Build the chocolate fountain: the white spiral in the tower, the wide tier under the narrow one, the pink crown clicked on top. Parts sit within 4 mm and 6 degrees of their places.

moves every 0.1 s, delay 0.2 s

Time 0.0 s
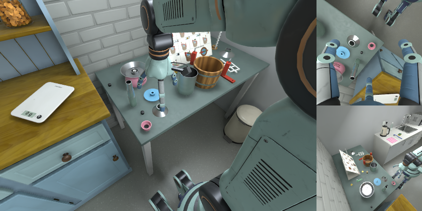C550 R499592348499600501422500437142t500418647i571541647m429541647e534507271

hold
R500498500
R500493500e500494500
R500487500e501487500
R500482500e501481500
R500477500e501480499
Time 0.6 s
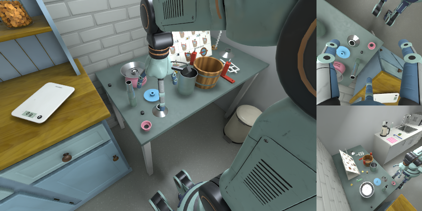C550 R498591348499600501422500437142t500418647i571541647m429541647e534507271

R500473501e501480499
R500476501e501481500
R500479500e501480500
R499481500e500480500
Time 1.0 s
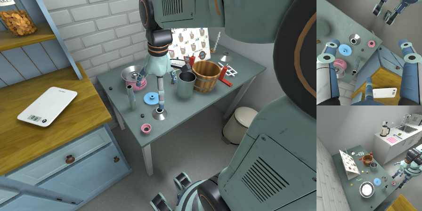C550 R498589349499600501422500437142t500418647i571541647m429541647e534508272

R499480500e500479500
R500479500e500479500
R500478501e500478500
R500479501e500478500
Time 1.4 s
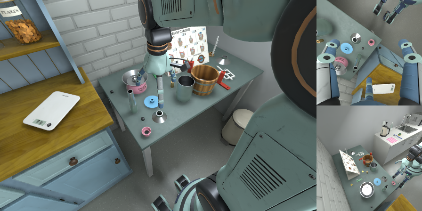C550 R497589349499600501422500437142t500418647i571541647m429541647e534508272

R499480501e500478500
R499480500e500478500
R500480500500500500500e501477500
R500481500e501476500
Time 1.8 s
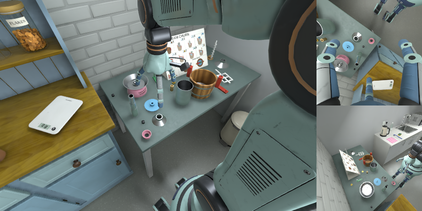C550 R497589350499600501422500437142t500418647i571541647m429541647e534508273

R500483500e500476501
R500489500e500477502
R500496499e500486502
R501500499
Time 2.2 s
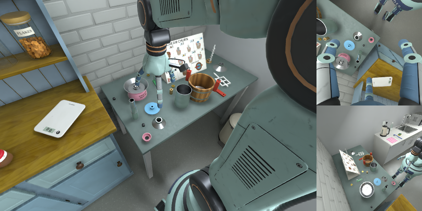C550 R497591350499600501422500437142t500418647i571541647m429541647e533507274

hold
hold
hold
hold
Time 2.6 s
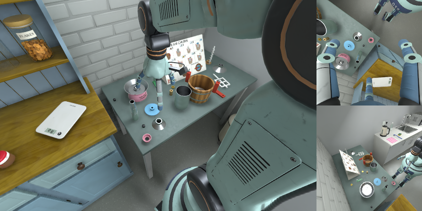C550 R497593350499600501422500437142t500418647i571541647m429541647e533506275

hold
B501498500
B502495501
B503491502
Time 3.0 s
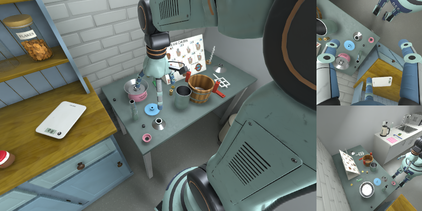C550 R497593350499600501422500437142t500418647i571541647m429541647e533506274

B504489502
B505487502
B505484502
B506481503
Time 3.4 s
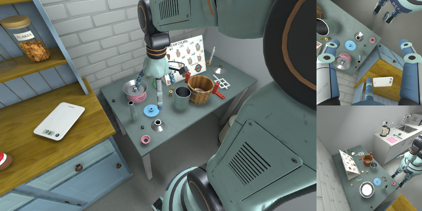C550 R497593350499600501422500437142t500418647i571541647m429541647e533506273

B507479503
B508477504
B509475504
B510473505
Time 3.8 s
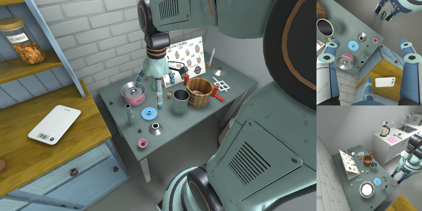C550 R497593350499600501422500437142t500418647i571541647m429541647e532506273

B510471505
B510469505
B511468505
B512466505
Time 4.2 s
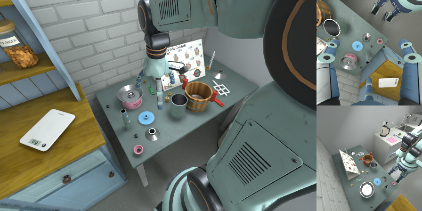C550 R497593350499600501422500437142t500418647i571541647m429541647e532506273

B513464506
R500500501 B513463506
B513462506
B513462506
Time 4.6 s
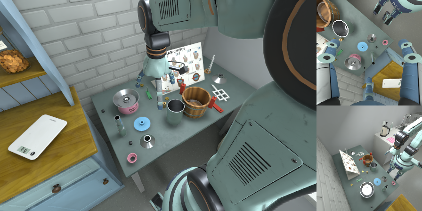C550 R497593350499600501422500437142t500418647i571541647m429541647e532506272

B514461507
B514460507
B514460506
B514460506
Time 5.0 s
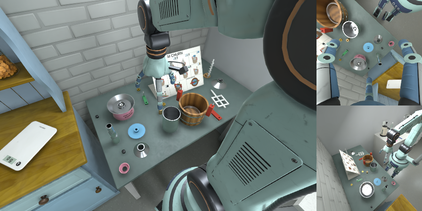C550 R497593350499600501422500437142t500418647i571541647m429541647e532506272

B514461506
B514461506
B514461507
B514461507
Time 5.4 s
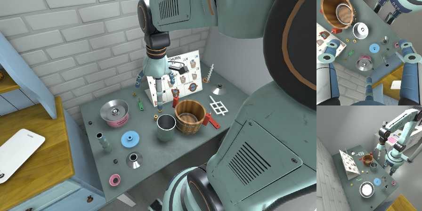C550 R497593350499600501422500437142t500418647i571541647m429541647e532506272

B513462506
B512464505
B512465506
B512466506
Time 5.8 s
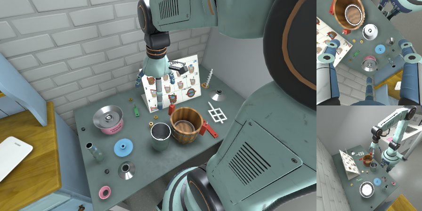C550 R497593350499600501422500437142t500418647i571541647m429541647e532506272

B512467505
B511468505
B510470505
B510472505
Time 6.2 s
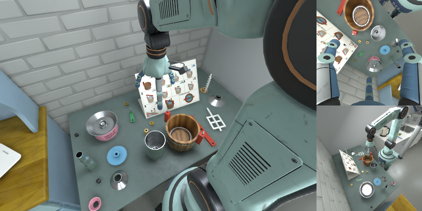C550 R497593350499600501422500437142t500418647i571541647m429541647e532506272

B509475504
B508477504
B507479503
B506482503
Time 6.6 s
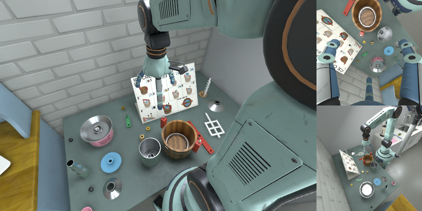C550 R497593350499600501422500437142t500418647i571541647m429541647e532506273

B506484503
B505486502
B504489501
B503492501
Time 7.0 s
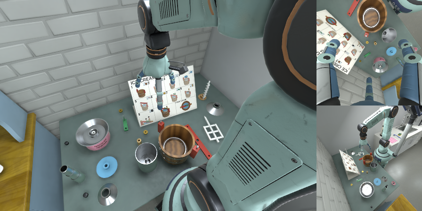C550 R497593350499600501422500437142t500418647i571541647m429541647e533506273

B502495501
B501497501
hold
hold
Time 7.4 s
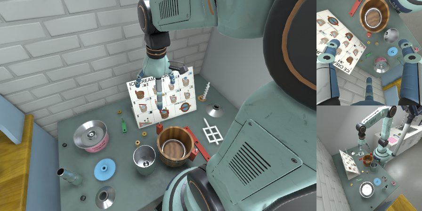C550 R497593350499600501422500437142t500418647i571541647m429541647e533506274

hold
R507503507t500507500i494497500m506497500
R517508515t500512500i490494500m510494500
R526512525t500511500i490494500m510494500
R533515531t500509499i491495499m509495499
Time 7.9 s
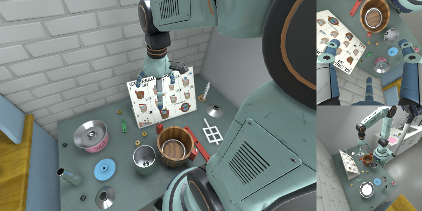C550 R498593351499600501422500437142t500419647i570540647m430540647e533506275

R537517534t500506500i491495500m509495500
R538518535t500505500i490495500m510495500
R538517536t500505500i490494500m510494500
R538517536t500507500i490494500m510494500
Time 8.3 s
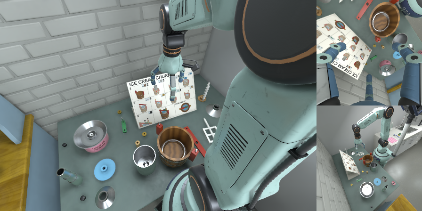C550 R511599364499600500422499437116t500433647i557533647m443533647e530507284

R539518536t500508500i490494500m510494500
R539518536t500508500i490494500m510494500
R539518536t500508500i490494500m510494500
R539518536t500508500i490494500m510494500
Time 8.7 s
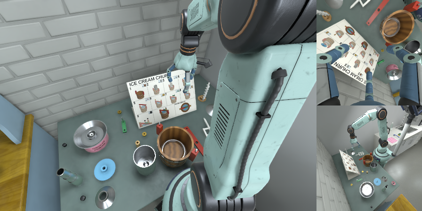C550 R528607379499600500422499437093t500441647i545526647m455526647e531510299

R538517536t500509500i489494500m511494500
R538518536t500510500i489494500m511494500
R539518536t500512500i489494500m511494500
R539517536t500512500i489494500m511494500
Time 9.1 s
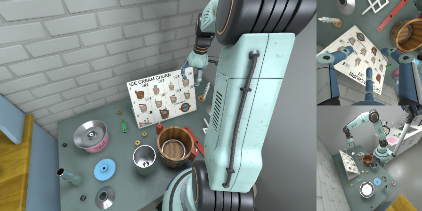C550 R544614395499600500422500437069t500451647i534519647m466519647e536517315

R539518536t500512500i493496500m507496500
R538518536t500512500i495497500m505497500
R537517536t500513500i496498500m504498500
R537518535t500503499i495497498m505497498
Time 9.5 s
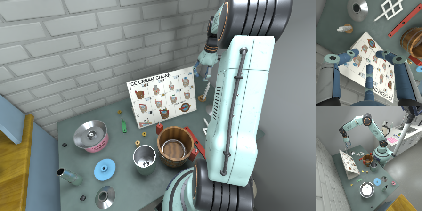C550 R561622410499600500422500437041t500465647i522513647m478513647e544528331

R538521535t500513494i481489490m519489490
R535524532t500504499i495497498m505497498
R524530523t500515495i486492492m514492492
R512534512t500497503i510505505m490505505
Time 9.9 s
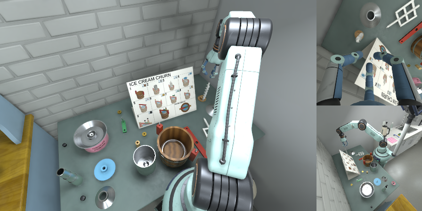C550 R577630425499600500422500437023t500475645i514509645m486509645e554545345

R504528505t500498502
R501518501
R499509500i505503502m495503502
R499503500t500499501
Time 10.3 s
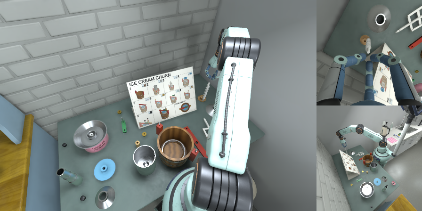C550 R585643432500600500422500437017t500481645i513507645m487507645e559558352

hold
hold
hold
R500507500
R499514501499499499500
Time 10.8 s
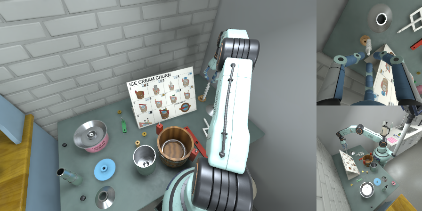C550 R584645432500600501422500437025t500479647i518510646m482510646e559558352

R499517501
R499517501t500505500i496498500m504498500
R500515500
R500510500t500506500i496498500m504498500
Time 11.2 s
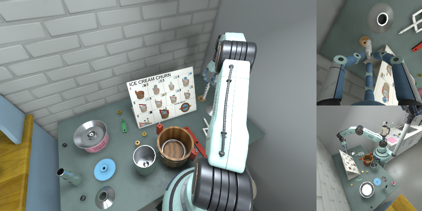C550 R584651432501600500423501437025t500479647i518510646m482510646e559561353

R500505499t500506500i496498500m504498500
R500502499t500505500i496498500m504498500
Rt500506500i496498500m504498500
Rt500506500i495497500m505497500
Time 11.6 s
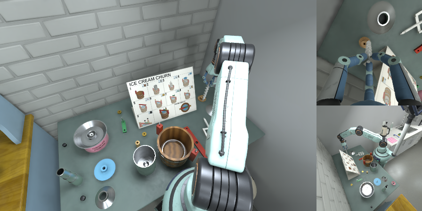C550 R584655432501600500423501437013t500486647i513508647m487508647e559563354

Rt500500499m500499500
Rt500499499i495497500
R500499500i495497500
R500489500t500502499i499499499m503498498
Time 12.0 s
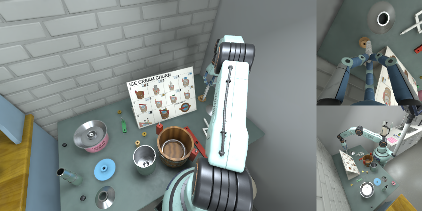C550 R584655432501600500423501437007t500489647i509505647m489507648e559563354

R499476500t500509496i493496495m512494494
R496461495500497500500t500515493i486492489m519490489
R491453488500494500500t500517491i481490486m522487486
R482455478500493500500
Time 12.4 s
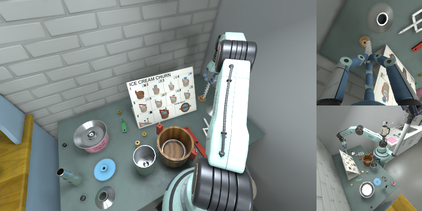C550 R584648432501600500423501436005t500490646i507503646m489507647e559560353

R474465468500493501500
R468475461500492501500m520486486
R465482458499491500500
R462486459499491500500
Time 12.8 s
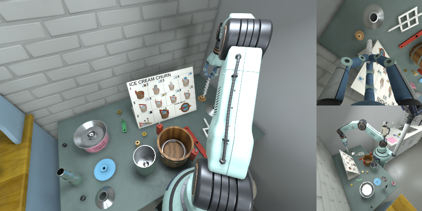C550 R575631421500600501430501429003t500491646i506503646m490507647e553543343

R460488461499491500500
R457490464499490500500
R454491467499490500500
R451493472499490501500
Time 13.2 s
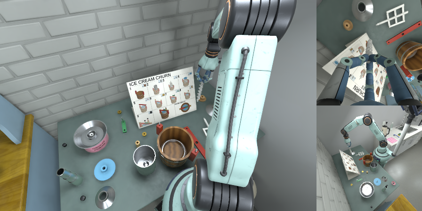C550 R559625403501600501440501420003t500491646i506503645m490507647e543526328

R449496476499489501500
R447499479499489500500
R446500481499489500500
R446500483499489501500
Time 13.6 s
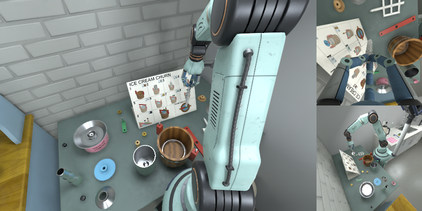C550 R537622391501600501454501411003t500491646i506503645m490507647e534518316

R445500483499489501500i482492488m520485486
R446500483500489500500
R445500483500488501500
R446500484500488501500
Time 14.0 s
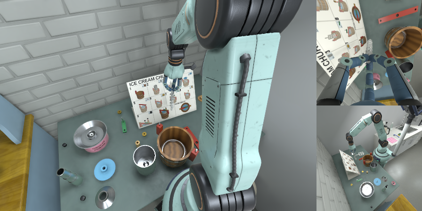C550 R513622384501600500469501405003t500491646i506503645m490507647e527515310

R446500484499489501500
R446500484499489501500
R446500484500488500500
R445500483500488500500
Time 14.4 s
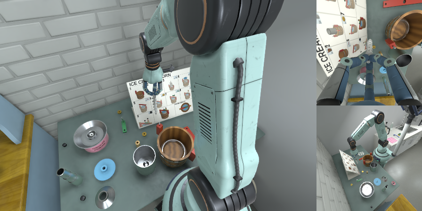C550 R490622376501600500486500401003t500491646i506503645m490507647e520515307

R445500483500489501500
R446500483500490501500
R446500484500489501500
R446500484499489501500
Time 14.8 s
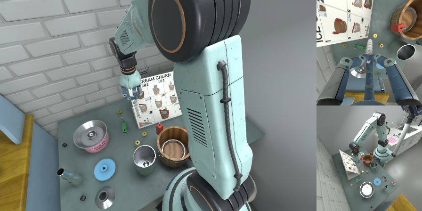C550 R466622368501600501504501400003t500491646i506503645m490507647e511517307

R446501484499490501500t499515491m520484485
R446501483500490501500
R445500483500490501500
R445500483500491500500
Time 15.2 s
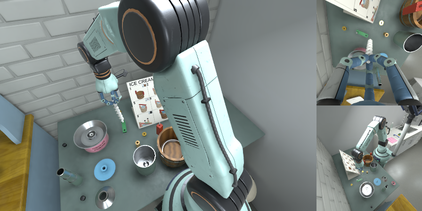C550 R442622361501600500519500402003t500491646i506503645m489506647e501521307

R445500483500491500500
R445501483500492501500
R448503484500492501500
R458513488500492501500t499515492i483492489
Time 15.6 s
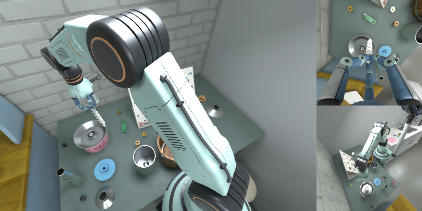C550 R418622353502600501533500406003t500491646i505503645m489506647e487529307

R471523492500493501500
R486523496500495501500
R496517499500497501500
R500509500
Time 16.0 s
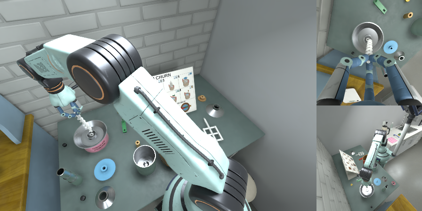C550 R402629348501600501543500410003t500491646i505503646m489506647e475539308

R501503500
Rt499515491
hold
hold
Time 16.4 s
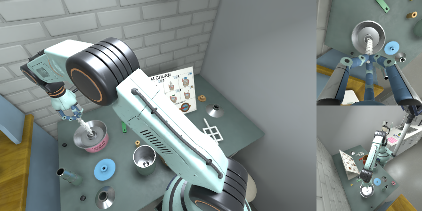C550 R402632348501600501545500411003t500491646i505503646m489506647e474541308

R501500502499500502500
R502500503499500504500t499515491i484493489
R503500503499500504500t499515491
R502499502499500504500t499515491
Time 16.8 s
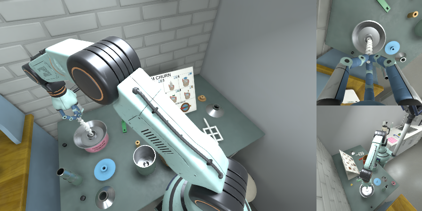C550 R402632349499600500545501410003t500491646i505503646m489506647e474541308

R501500501t499515492
Rt499515492
Rt499515492
Rt499515491i484493490
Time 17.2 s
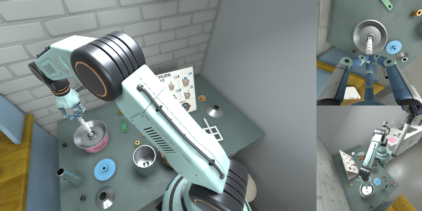C550 R403632349494600499545502410003t500491646i505503646m489506647e477539309

Rt499515491
Rt499515491
Rt499515491
Rt498515492
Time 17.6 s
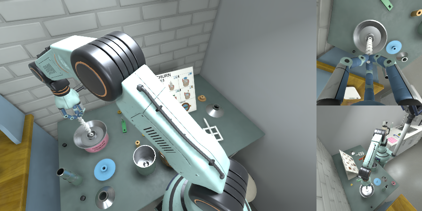C550 R403632349494600499545502410003t500491646i505503646m489506647e477539309

Rt498515492i485493490
R500503500t498515492
R500507501499500501500t498515491
R500511501t498515491
R500513500t498515491
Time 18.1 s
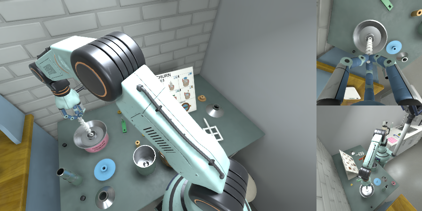C550 R403633349494600499545502410003t500491646i505503646m489506647e476539309

R500514499t498515491
R500512499t498515491
R500506500t498515491m521484484
Rt498515491
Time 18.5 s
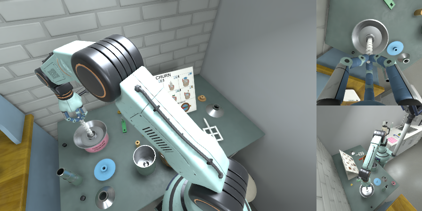C550 R403639349493600498544501410003t500491646i505503646m489506647e475540310

Rt498515491
Rt498515491
R500500500t499512494i489494493m516488489
Rt500504498i496498498m506496497
R500499500t500499500i501501500m499500500
Rt500497500i503502500m497501500
Rt500495500i504503500m496502500
Ri503502500
